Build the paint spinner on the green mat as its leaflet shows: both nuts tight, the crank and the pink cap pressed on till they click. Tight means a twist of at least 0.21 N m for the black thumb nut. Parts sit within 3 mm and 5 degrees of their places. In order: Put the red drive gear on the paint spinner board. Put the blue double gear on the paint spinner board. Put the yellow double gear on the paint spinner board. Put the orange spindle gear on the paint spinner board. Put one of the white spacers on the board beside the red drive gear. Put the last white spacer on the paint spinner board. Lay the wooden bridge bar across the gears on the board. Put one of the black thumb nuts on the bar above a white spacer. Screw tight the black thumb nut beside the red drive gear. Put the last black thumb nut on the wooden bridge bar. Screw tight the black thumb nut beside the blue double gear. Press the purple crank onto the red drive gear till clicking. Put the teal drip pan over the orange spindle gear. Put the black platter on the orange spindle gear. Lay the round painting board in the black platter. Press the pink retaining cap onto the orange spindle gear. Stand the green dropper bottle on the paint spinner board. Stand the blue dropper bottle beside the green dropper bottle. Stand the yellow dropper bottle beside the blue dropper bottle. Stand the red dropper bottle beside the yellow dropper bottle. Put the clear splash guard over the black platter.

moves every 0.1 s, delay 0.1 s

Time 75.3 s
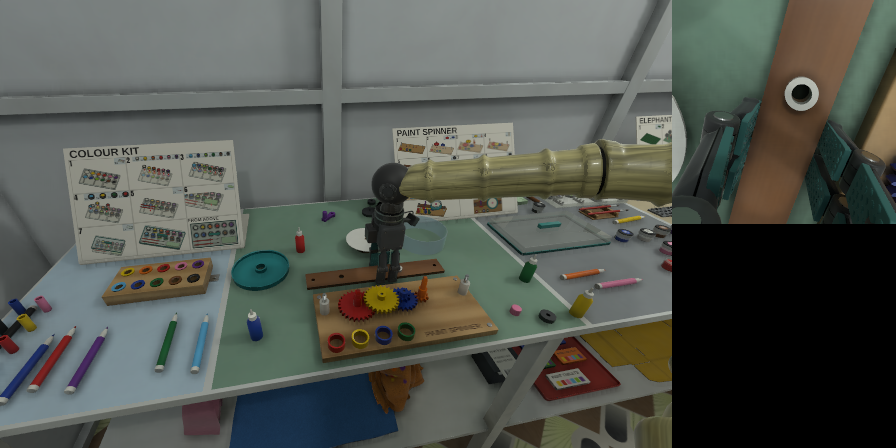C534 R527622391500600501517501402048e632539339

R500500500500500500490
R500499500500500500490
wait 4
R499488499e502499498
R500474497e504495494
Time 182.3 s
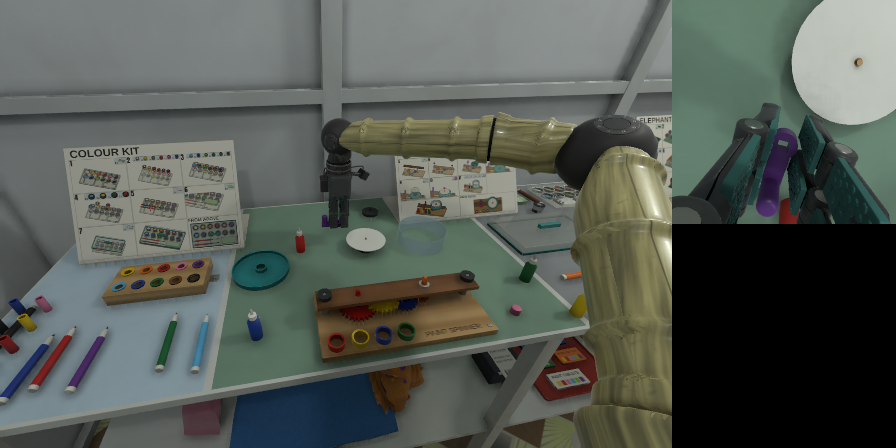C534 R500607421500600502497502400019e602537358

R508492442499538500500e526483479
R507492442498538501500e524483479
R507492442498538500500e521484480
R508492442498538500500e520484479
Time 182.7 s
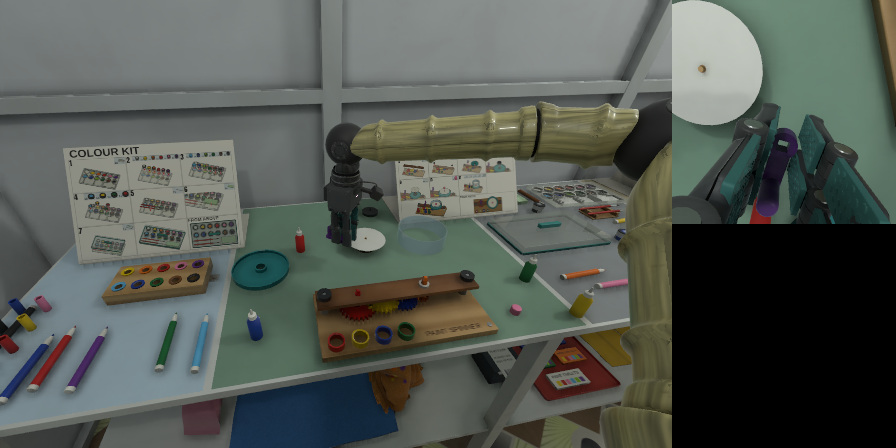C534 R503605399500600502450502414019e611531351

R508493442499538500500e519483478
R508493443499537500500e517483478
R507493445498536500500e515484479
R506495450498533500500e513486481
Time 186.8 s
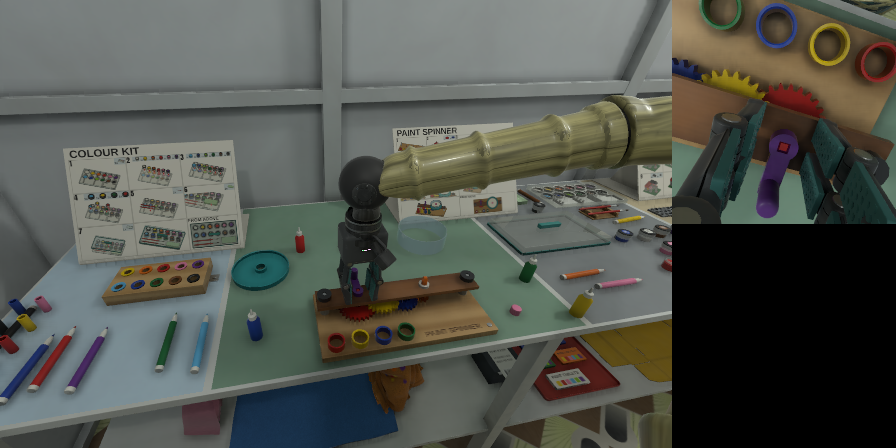C534 R509608360500600500402500480041e624521337

hold
R499487500
R498473501e501493494
R489467506e493489498
R478471512500500500508e480486506
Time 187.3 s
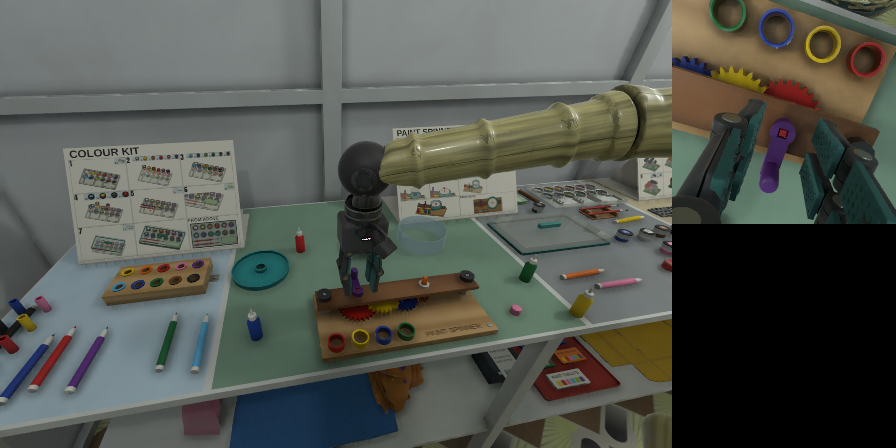C533 R509600361500600501402500481041e624519335

R466486520e465486516
R457501525e455490524
R454512526e452496527
R454517526500501500500e452501527
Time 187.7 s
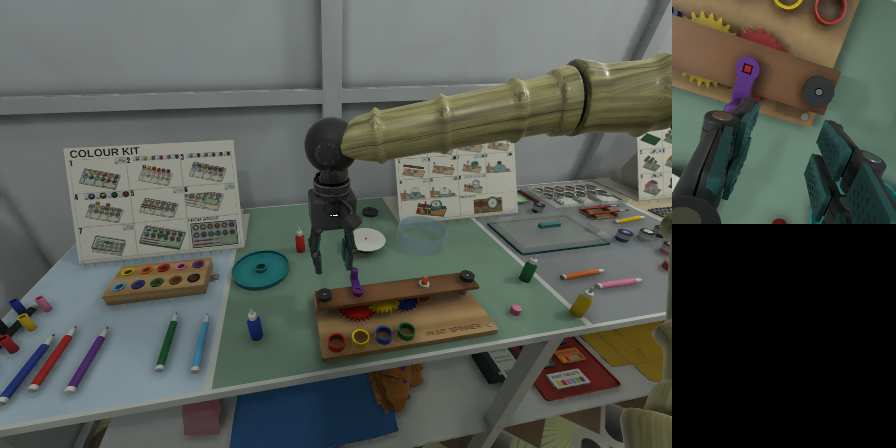C534 R491597371501600500402501481049e605514344

R455519525e453504526
R455519526e453506524
R455519526e454508522
R455519526501501501500e454510520
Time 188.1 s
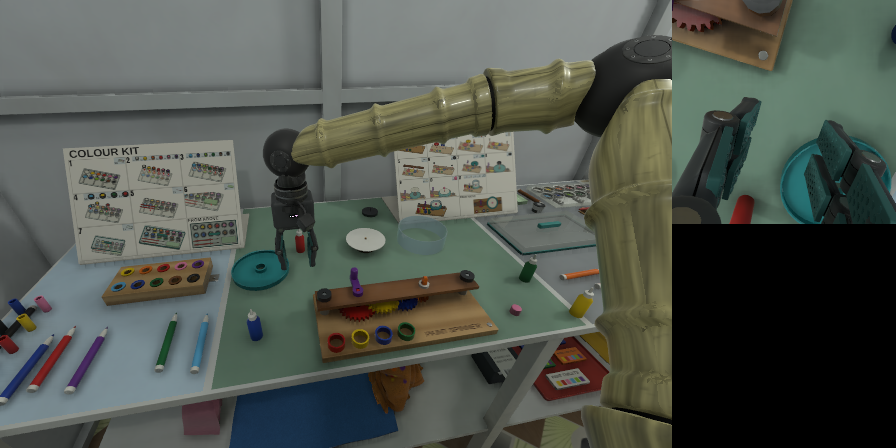C534 R472604382501600499402501481049e584516355

R455519526e455511518
R457519524e455513516
R464516520e463512513
R473511515e473510509
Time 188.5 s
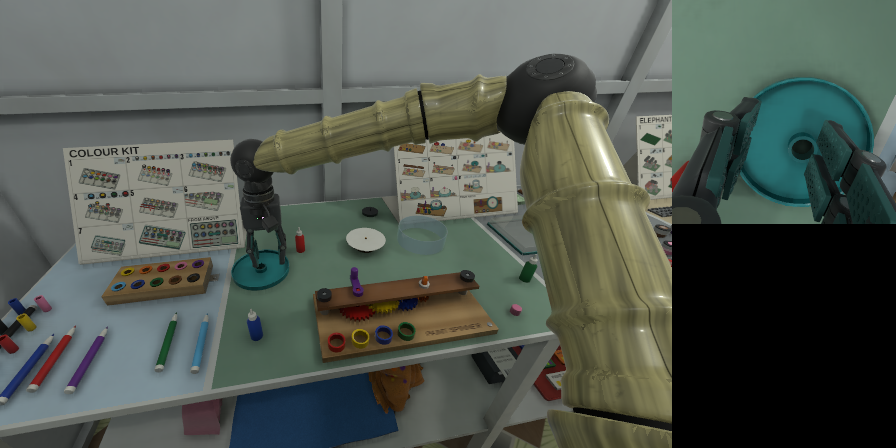C534 R454612392501600499402501482049e565521362

R486506508
R496503503
hold
hold
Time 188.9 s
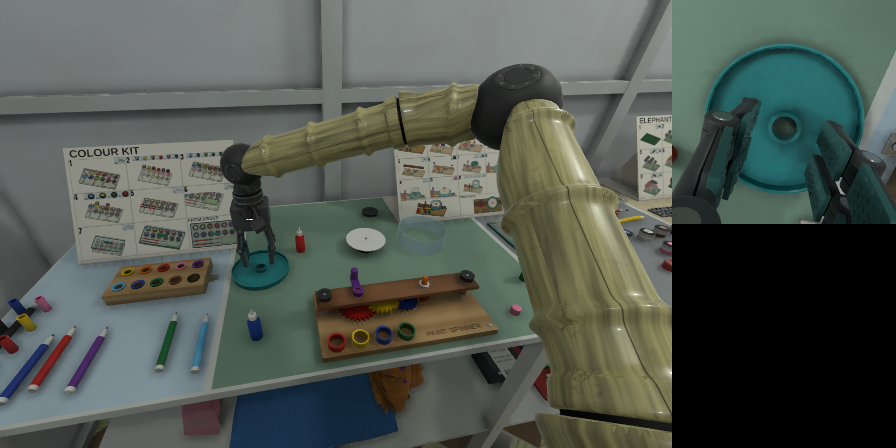C534 R450613395500600500402500482049e561523364

R500506500
R499512500
R499515500
R500515500
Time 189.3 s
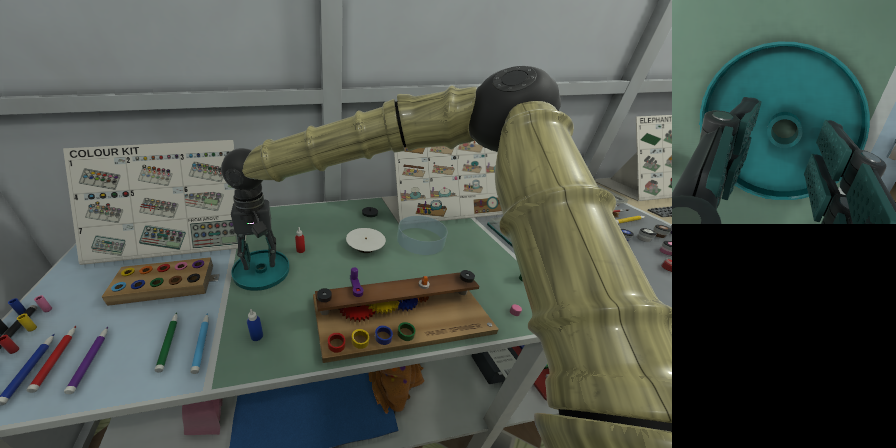C534 R450617395500600500402500482049e561523364

R500511499
R500507499e500506503
hold
hold
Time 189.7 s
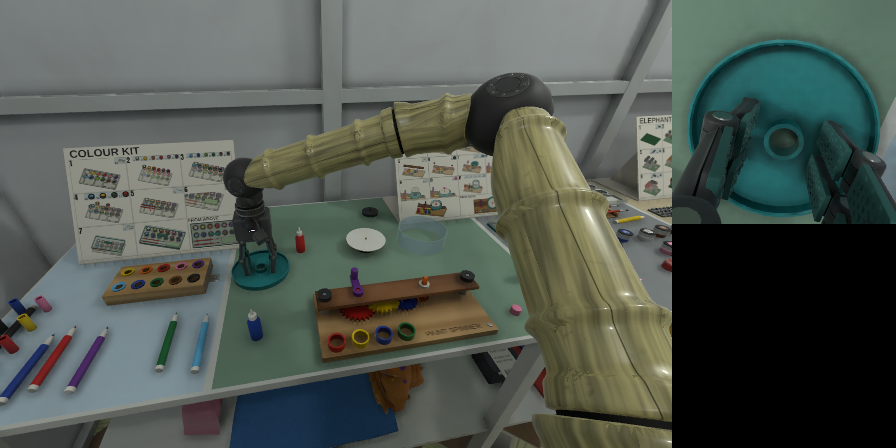C533 R450621395500600500402500482049e560526365

hold
R500499500500500500460
R500500500500500500460
R500500500500500500460
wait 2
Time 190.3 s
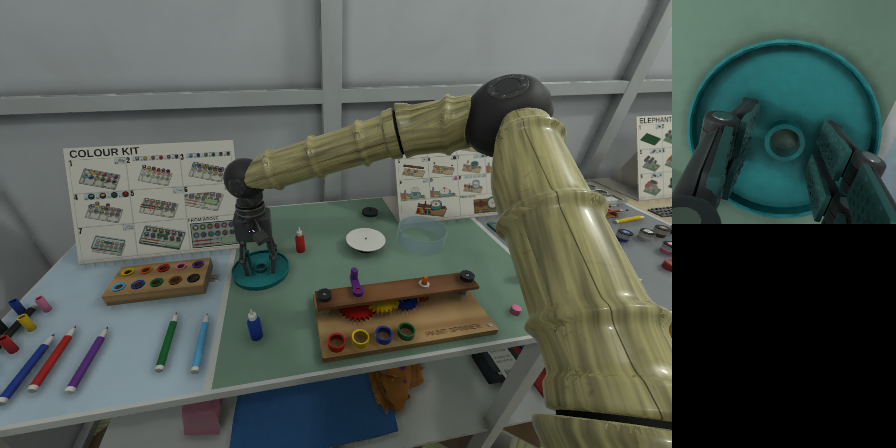C534 R450621395500600500402500482049e560526365

hold
R500500500500500500460
R500500500500500500473
hold
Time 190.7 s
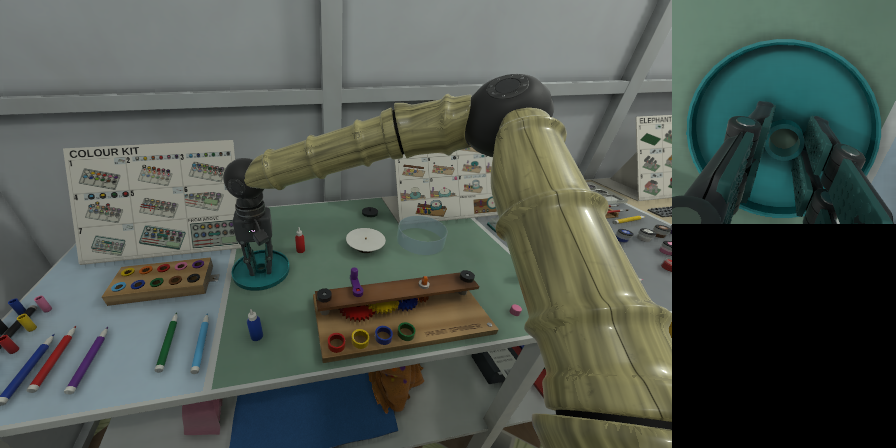C534 R450621395500600500402500482027e560526365

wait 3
R501487500
R503473499
R511461496e516483490
R521458493e526482487
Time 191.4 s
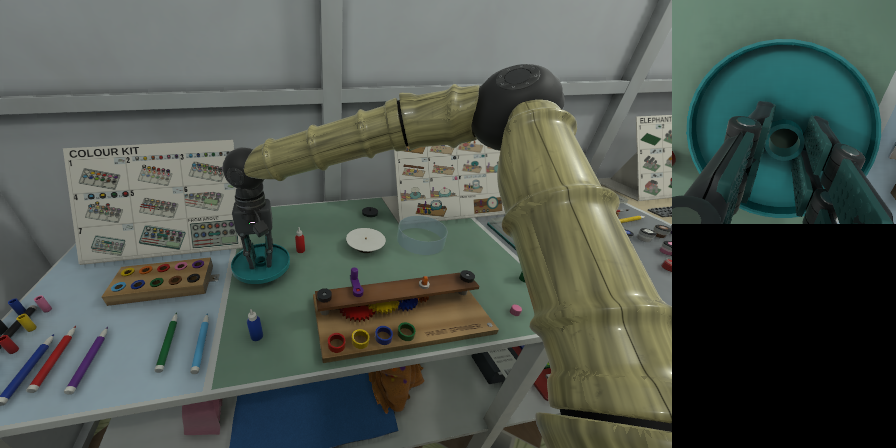C533 R452611394500600501402500482027e564521363

R532462491e536484485
R540469488e542487484
R545478487e546490483
R548485486e546494483
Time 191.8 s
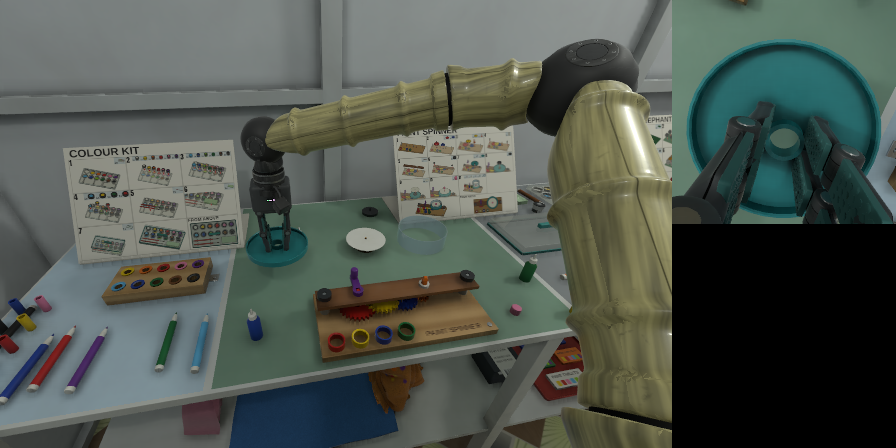C534 R466598390499600501402500482027e576516357

R550490485e549498482
R551493485e549501480
R550496485e549504479
R551498485e549507478
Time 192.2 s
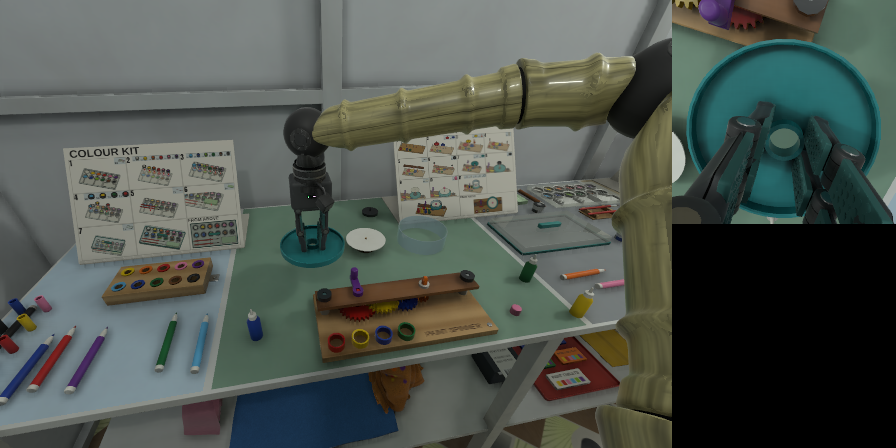C534 R487594384499600501402499482027e598514349

R551500485e549509477
R551500485e548512476
R551500485e548514474
R551500485e547516471
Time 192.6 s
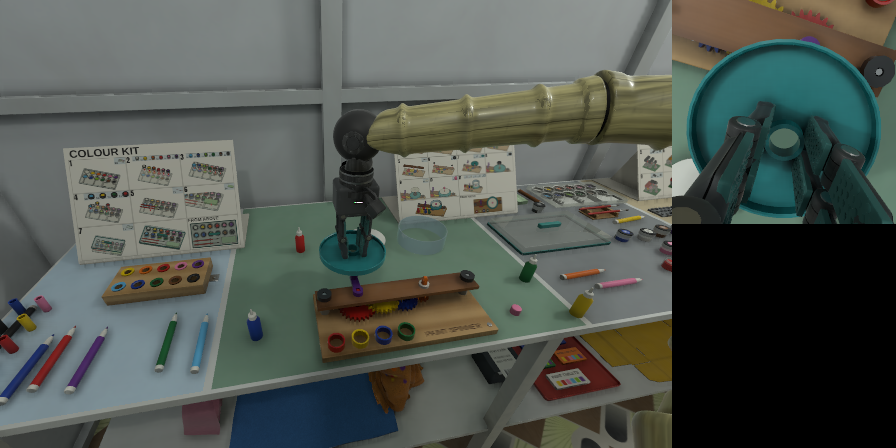C534 R509594377499600501402499482027e619519339

R551500485e546520470
R551500485e545523469
R551502485500501499500e544525467
R548506485e540528468
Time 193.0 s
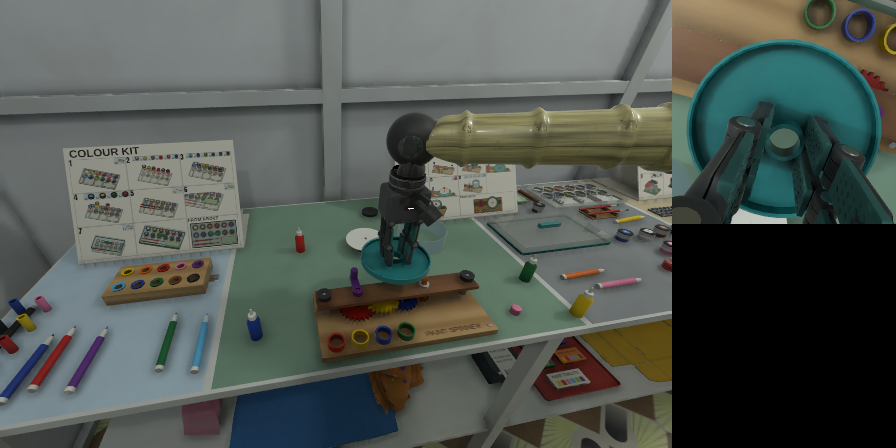C534 R531594371499600501402499482027e640527325

R536512489e529525477
R521516494e517519488
R509511498
hold
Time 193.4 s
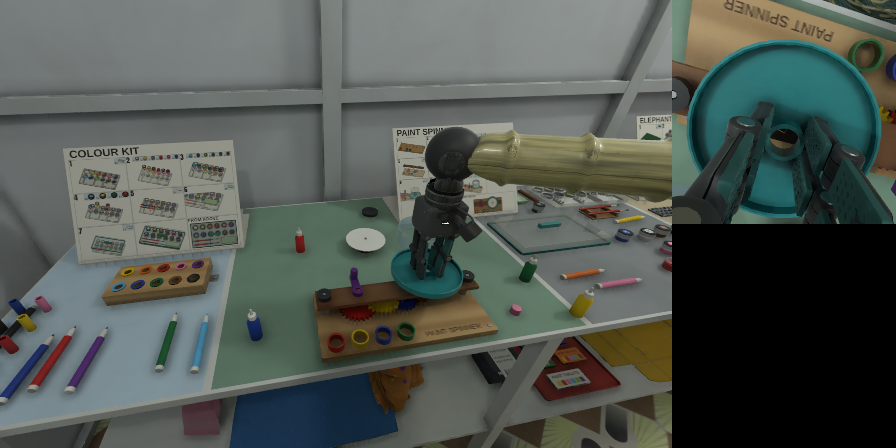C534 R545599367500600501401500483027e653538315

R500500499
hold
hold
R499504499500499500500
R498509499
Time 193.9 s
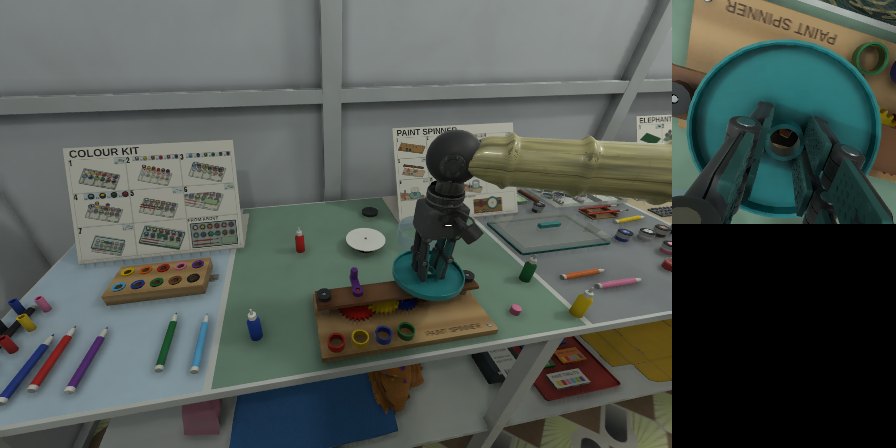C534 R545600367500600501401500483027e654539315

R499511500
R500510500
R500508499
R499507500
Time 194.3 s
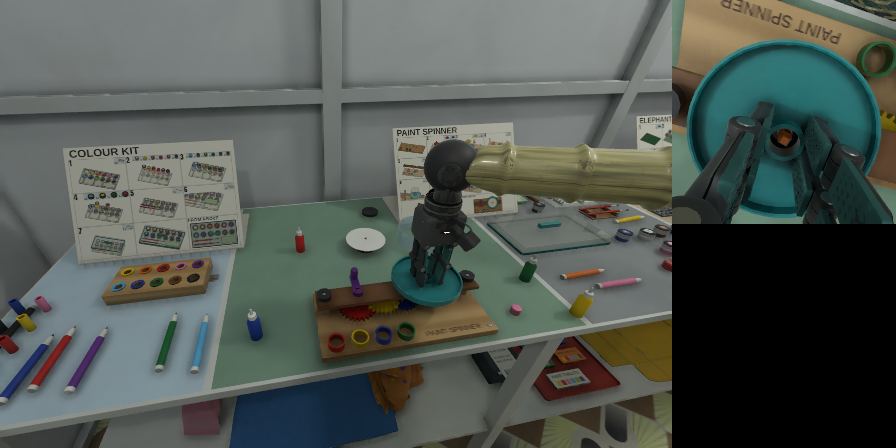C534 R545604367500600501402500482027e654540315

R499506500
R499506500
hold
hold
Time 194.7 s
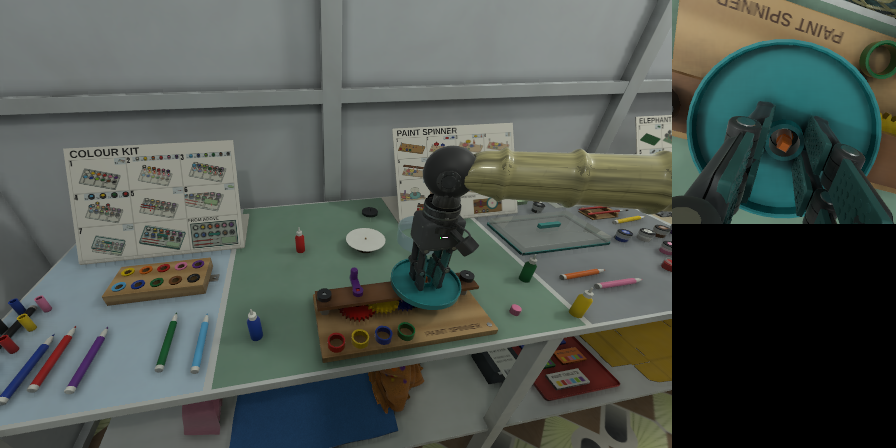C533 R545606367500600501402500482027e654541316

R500503500
R500501500
hold
hold
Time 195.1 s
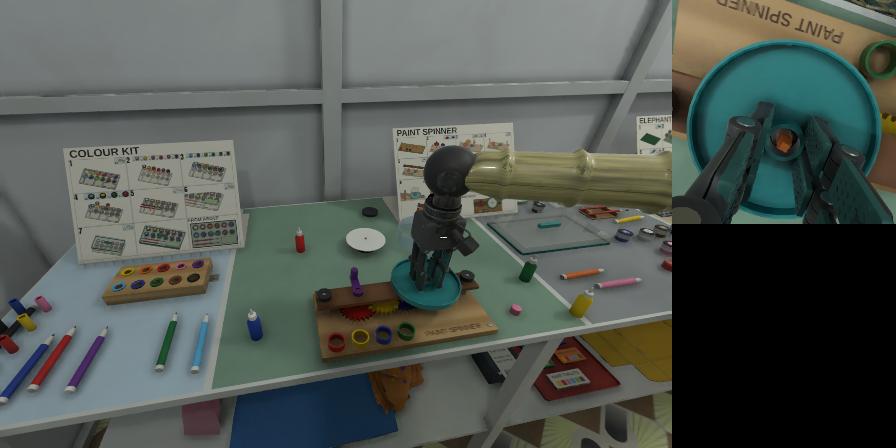C533 R545606367500600501402500482027e654540315

R499501501
R499501500
hold
R499499499
hold
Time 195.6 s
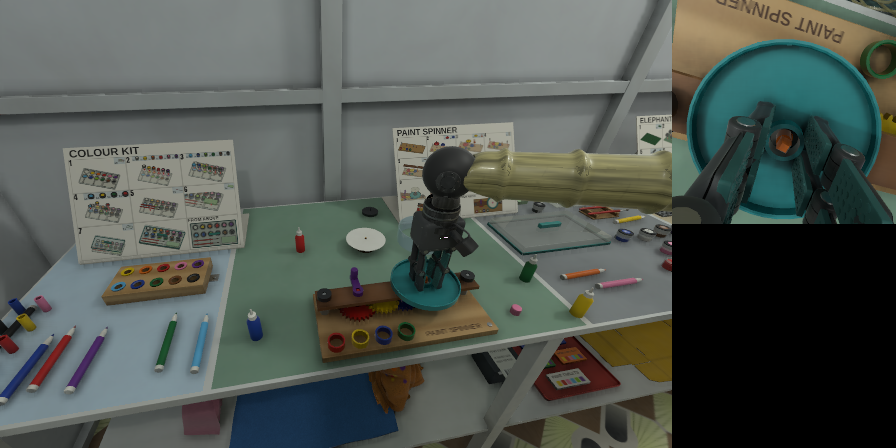C534 R545606367500600501402500482027e653540316

R500499499
hold
R501500500
R501500501
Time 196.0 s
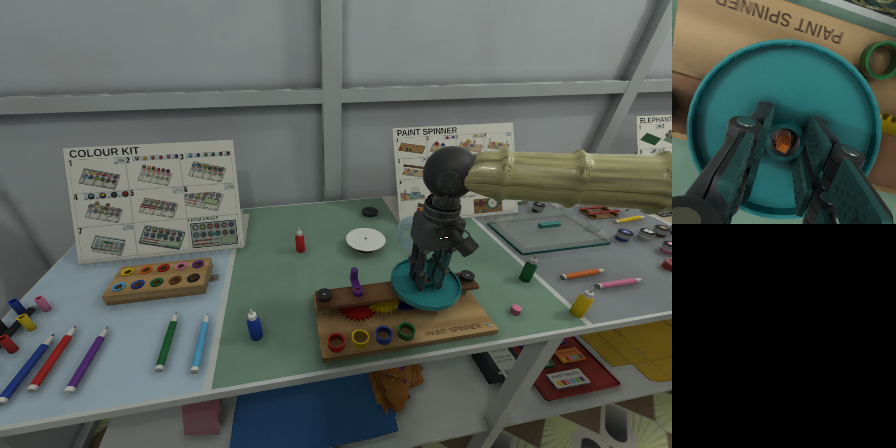C534 R545606367500600501402500482027e654540315

R500499501
R499499501
R499500501
R499502500
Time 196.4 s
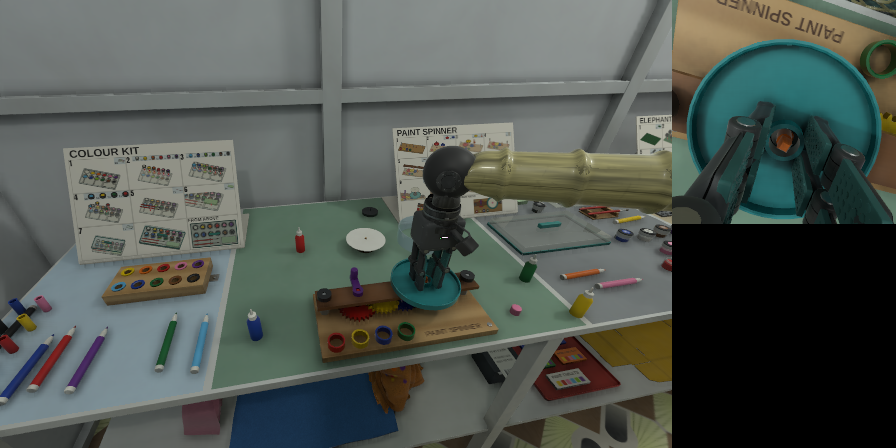C534 R545606367500600500402500482027e653540316

R500504499
hold
R500501499
hold
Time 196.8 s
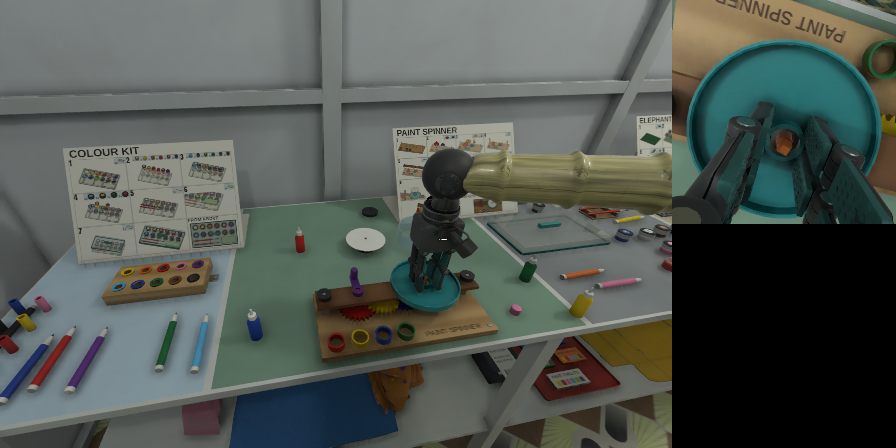C534 R545607367500600501402500482027e653540316

hold
R500501500500500500521
hold
hold
hold
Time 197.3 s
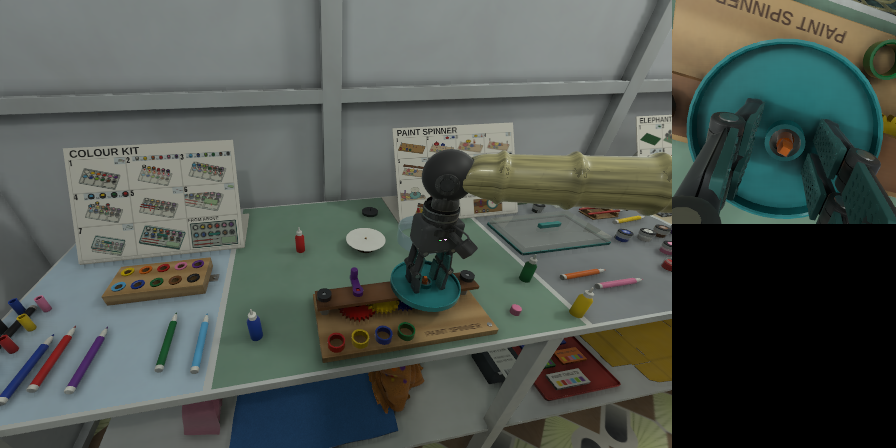C534 R545607367500600501402500482048e653540316

R499493501
R498482504
R496477515e493491505
R493482532e485489515
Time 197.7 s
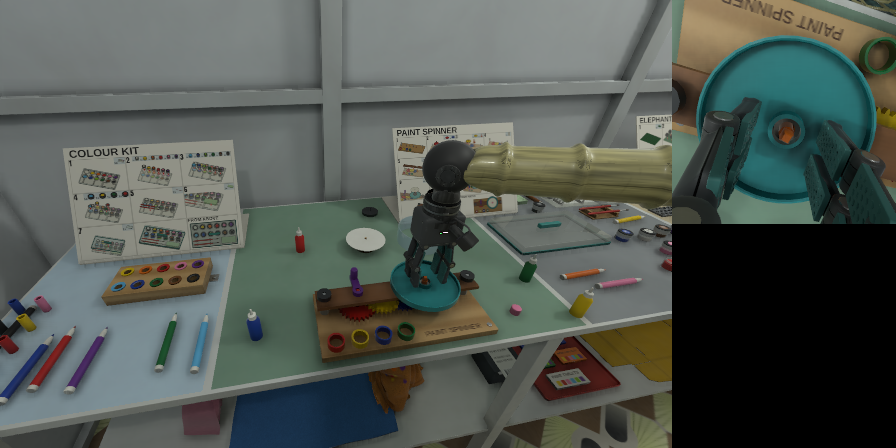C533 R544601370500600501402500482048e652538317

R491492545500500500520e478487522
R489501550500500500500e475489525
R489505551e473492527
R489507552e473494527
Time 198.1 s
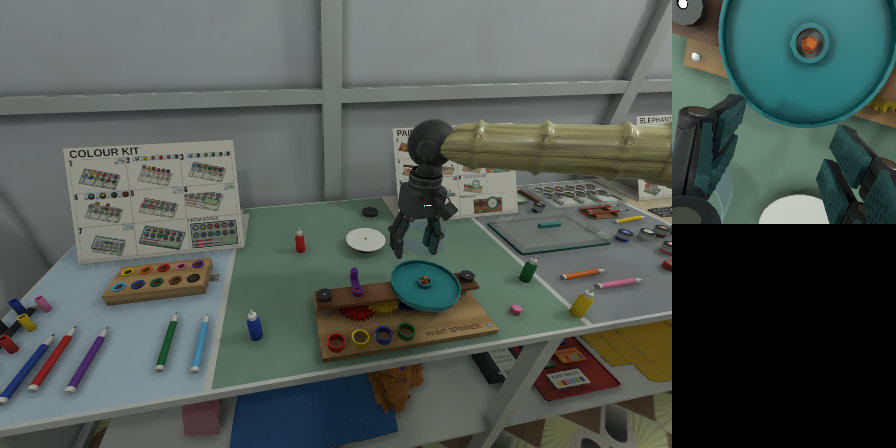C534 R540600391500600500402500482068e642533327

R489507553e472495527
R489508552e471496526
R489508552e471499526
R489508552e470502526
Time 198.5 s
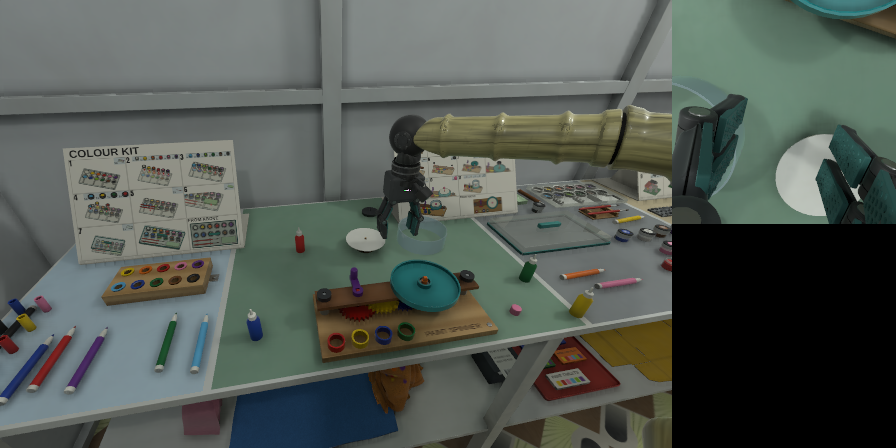C534 R536603411500600499402500482068e632532336

R490507553e469503526
R490508552e467504526
R489508552e466506526
R489508552e464508525
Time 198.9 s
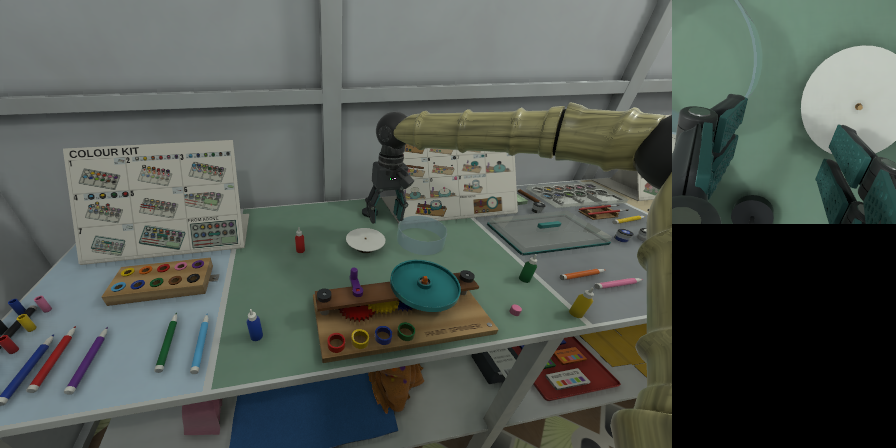C534 R532606433500600499402500482068e618533348

R489508552e463511525
R489509552e461513525
R491511545e465513521
R493514532e474513515
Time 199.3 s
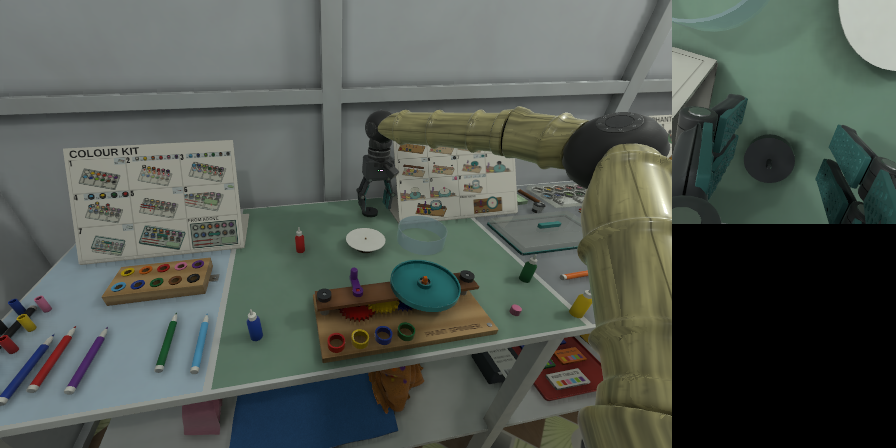C534 R527610456500600499402500482068e601538359

R497511519
R499505508
hold
hold
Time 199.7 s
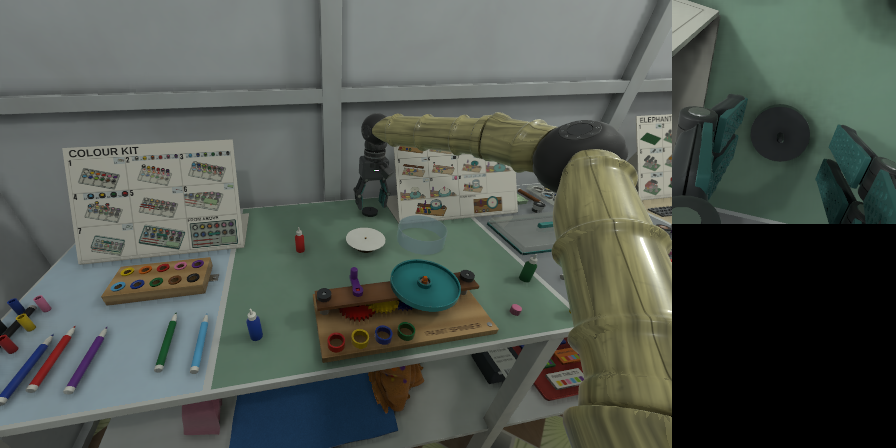C534 R526613463500600500402500482068e593542364

hold
R500504503
R500508506
R500515504
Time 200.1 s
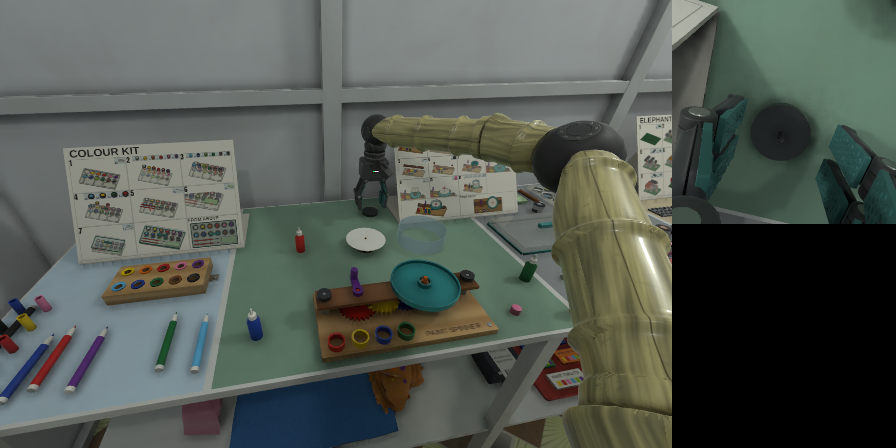C534 R526615464500600500402500482068e592542365

R500518501
R500513500
R500507500
hold
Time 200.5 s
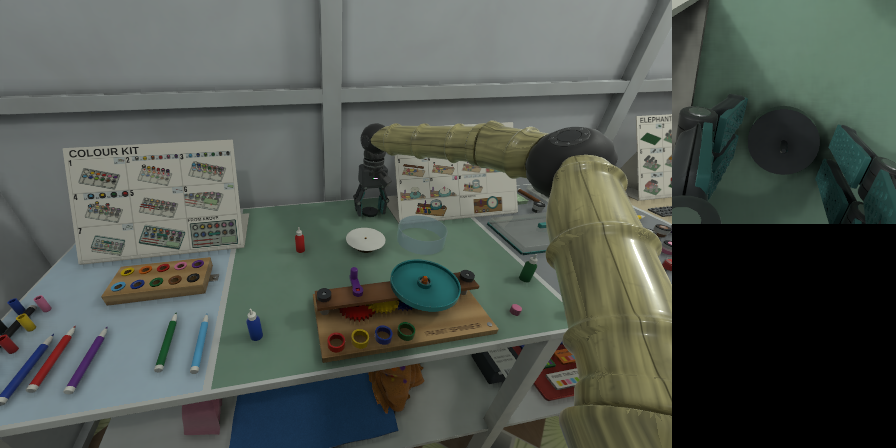C534 R526621465500600500402500482068e592544365

hold
R499499500500500500460
R499499500500500500460
R499500499500500500460
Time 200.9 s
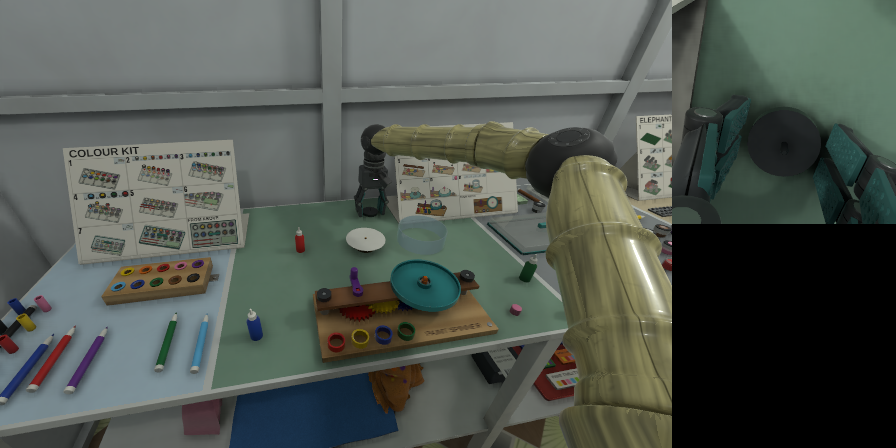C534 R526621465500600500402500482052e592545366

R500500499500500500490
R500500500500500500490
R500500500500500500490
hold
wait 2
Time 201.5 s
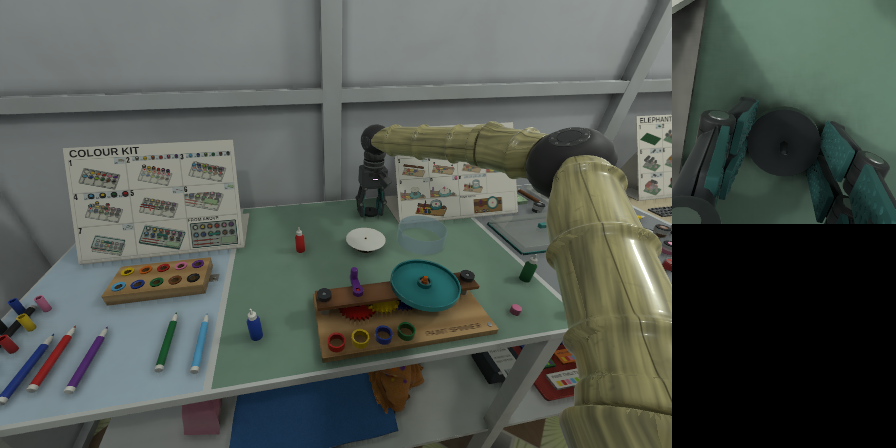C534 R526621465500600500402500482052e592545365

hold
R500487496e505496497
R501474489e510489493
R504467475e521481485
R507470462e531479479
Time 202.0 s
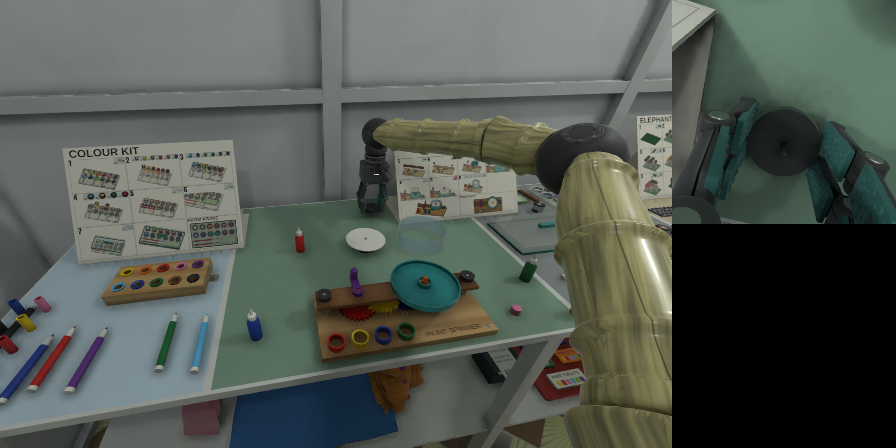C534 R527612459500600501402500482052e597540362

R509477453e537481476
R510485449e538485475
R510490447e538490474
R510492447e536493474
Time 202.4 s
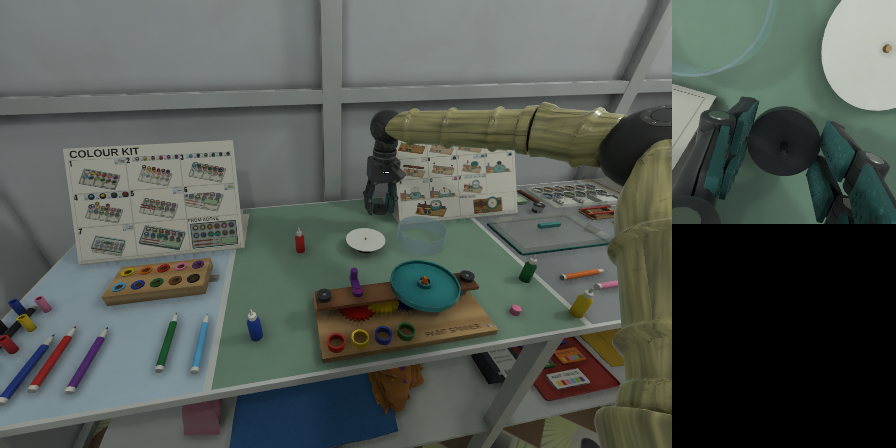C534 R531606441500600502402500482052e610534354

R510493447e534495474
R510493447e533496474
R510493446e532498474
R510493446e531500474
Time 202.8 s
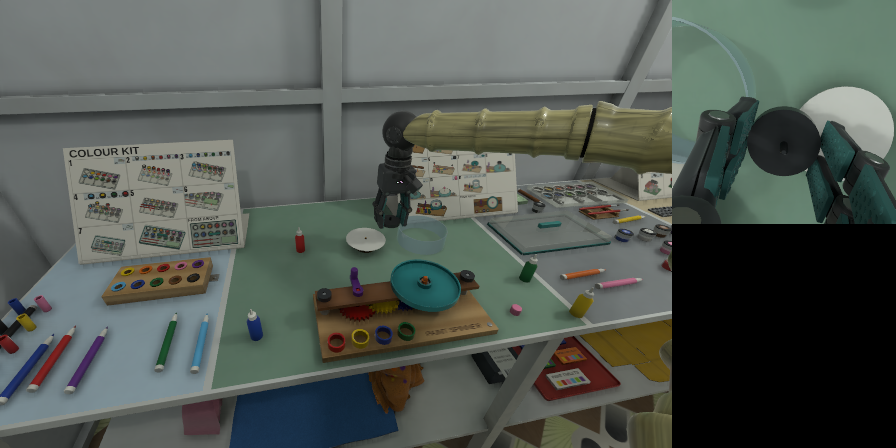C534 R536602415500600502402500482052e629531339

R510493447e529502474
R510493446e528503473
R510493446e527505473
R510492446e526507474
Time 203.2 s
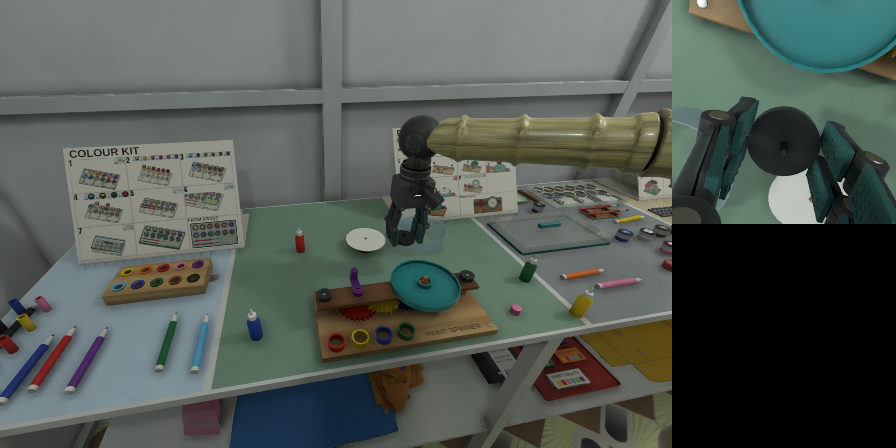C534 R540600394500600502402500482052e639532330

R510493447e525508474
R509496449e523510476
R507501459e518511482
R505505471
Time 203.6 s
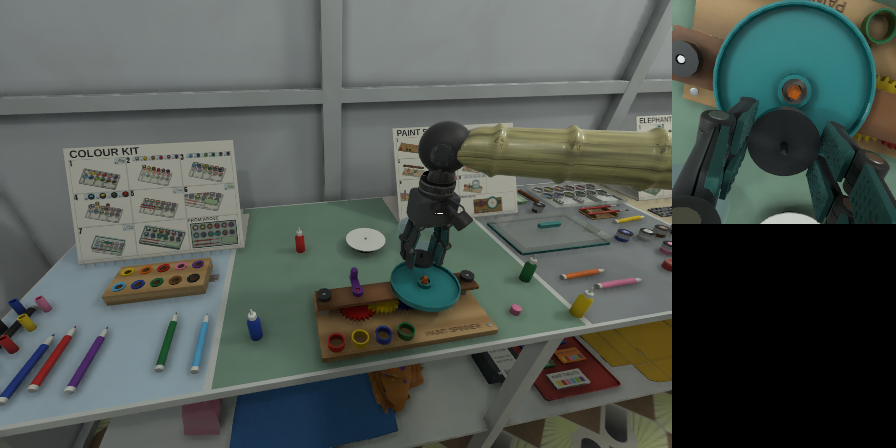C533 R544598372500600502402500482052e650536318

R502505485
hold
hold
hold
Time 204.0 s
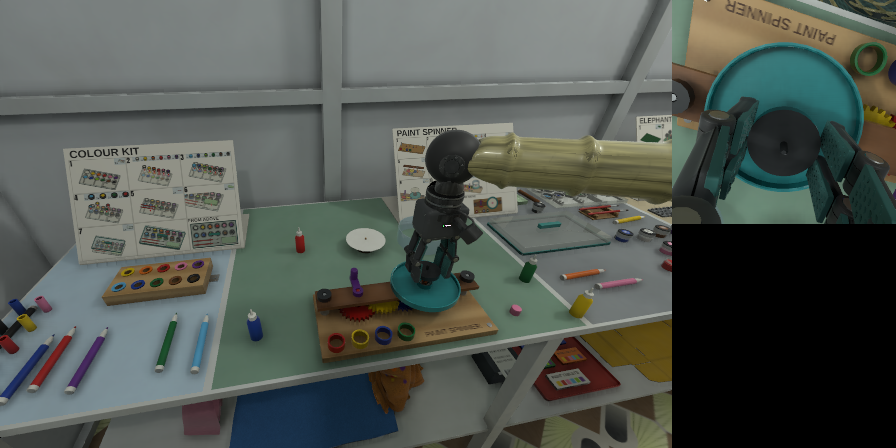C534 R545600367500600501402500482052e653539315

R500502500
R500505500
R500506500
R499505500
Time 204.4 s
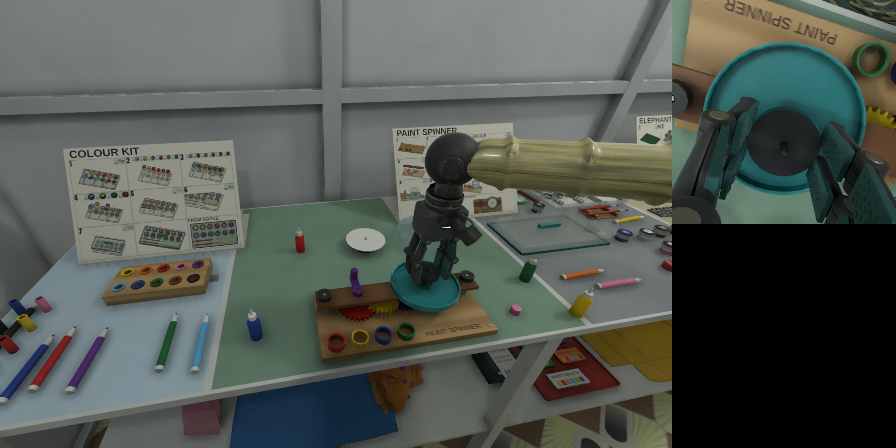C534 R545601367500600500402500482052e653539315

R499505500
R500505500500497500500
R500505500500487500500
R500505500500476500500
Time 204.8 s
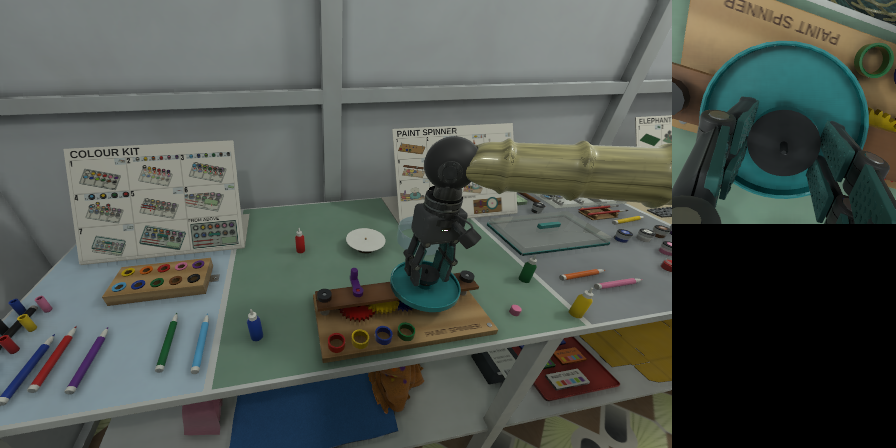C533 R545602367500600501403500474052e653539315

R500505500500471500500e501507502
R500505500500470500500e500508503
R500505501500470500500e501507502
R500505500500469500500e501506502
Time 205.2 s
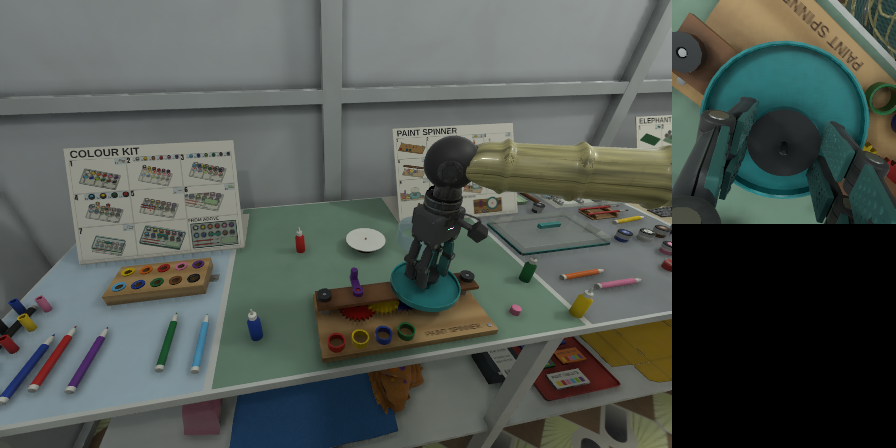C533 R545602367500600501424500435052e654541316

R500505500500469500500e501506502
R500505500500469500500e502506501
R500502500500470500500
R500499500501474500500
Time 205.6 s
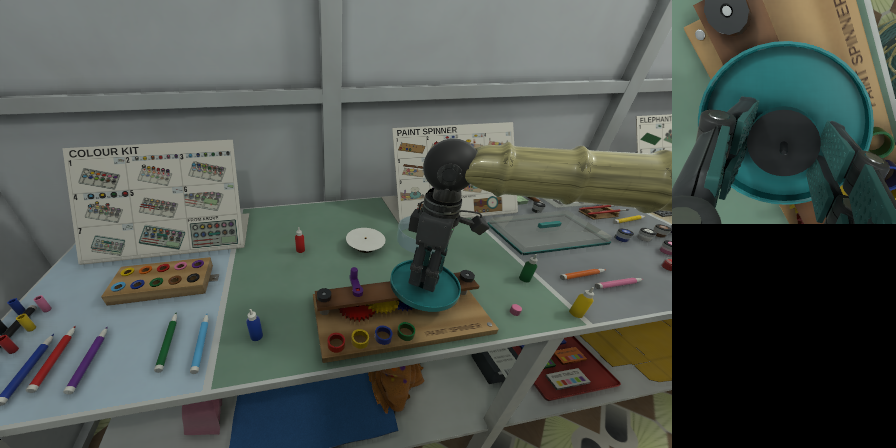C534 R545603367500600500461500408052e654543316

R499499500501493500500
R500499500500514500500
R500499500500524500500
R499500500500524500500e500499500
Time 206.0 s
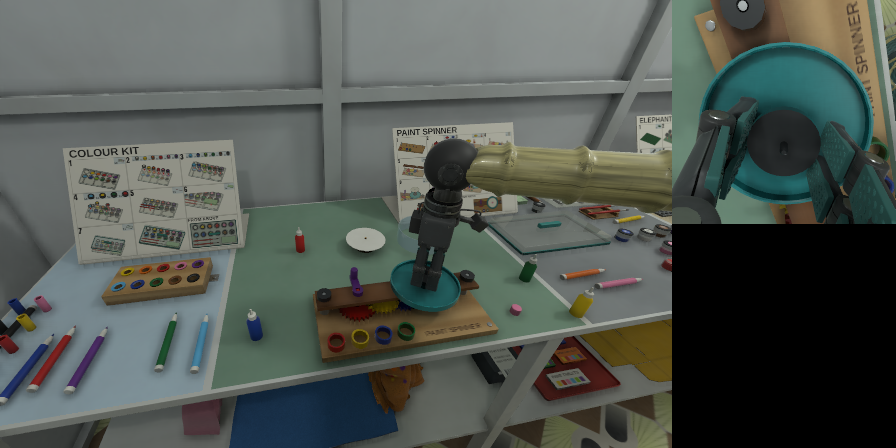C534 R545603367500600501456501410052e654543316

R499500500500515500500
hold
hold
R500501500
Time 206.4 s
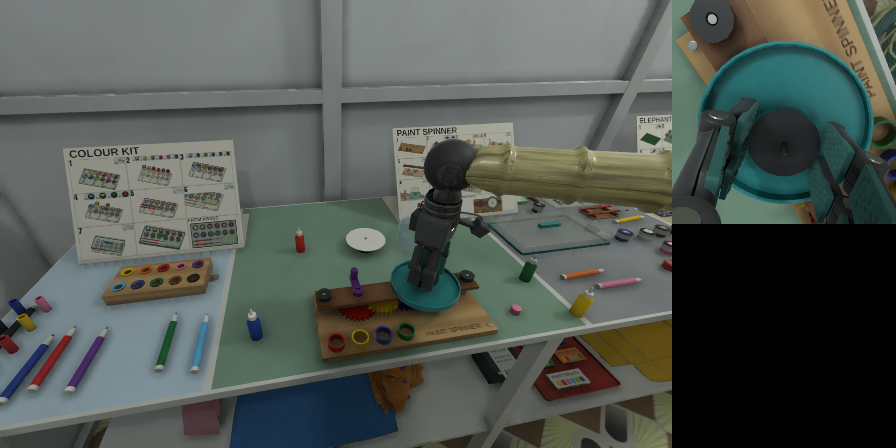C534 R545603367500600501441500419052e654542316

R500503500500500500516
R499503500
hold
hold
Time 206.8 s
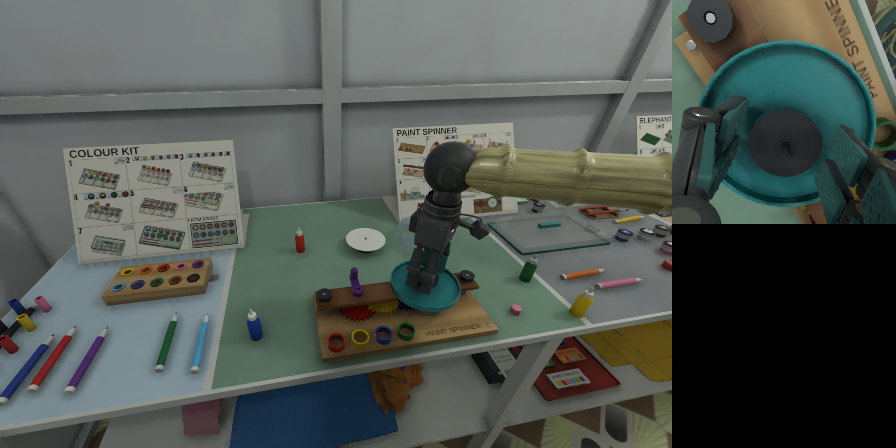C534 R545604367500600501441500419068e654543316

hold
hold
R498488503500501500500
R495478508500502500500
R488480520500504500500
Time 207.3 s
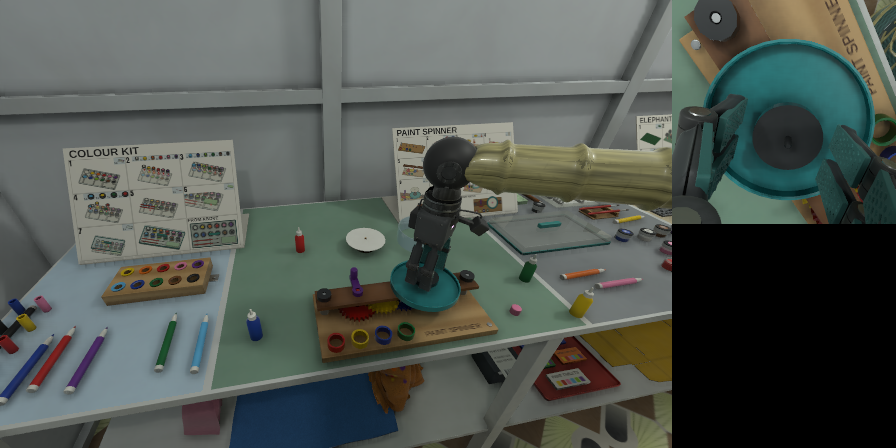C534 R544600369500600501440500420068e653540317

R482490533500507499540e476483523
R478503541500509499540
R476512543500509500540
R477515543500509500527e470492529
